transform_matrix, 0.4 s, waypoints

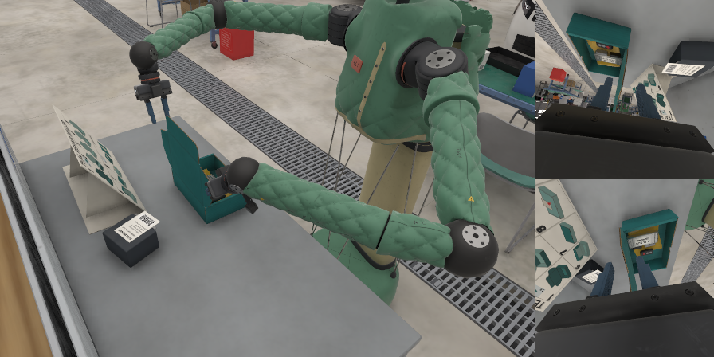R 809 -233 264, -5 34 -94, -98 -17 -1, 39. L 741 153 224, 13 -70 -71, 98 18 0, 42. Base. Camera 989 959 939, -35 -69 -63, -90 43 4
right matrix: 0.166 -0.985 -0.052 0.809 -0.924 -0.174 0.339 -0.233 -0.343 -0.008 -0.939 0.264; gripper: 0.039
left matrix: -0.124 0.984 0.128 0.741 0.694 0.178 -0.697 0.153 -0.709 0.002 -0.705 0.224; gripper: 0.042
base: 0.000 0.000 0.000

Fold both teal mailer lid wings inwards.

right matrix: 0.171 -0.984 -0.042 0.808 -0.925 -0.175 0.337 -0.220 -0.339 -0.019 -0.941 0.220
left matrix: -0.114 0.984 0.135 0.750 0.697 0.176 -0.695 0.113 -0.708 0.015 -0.706 0.189
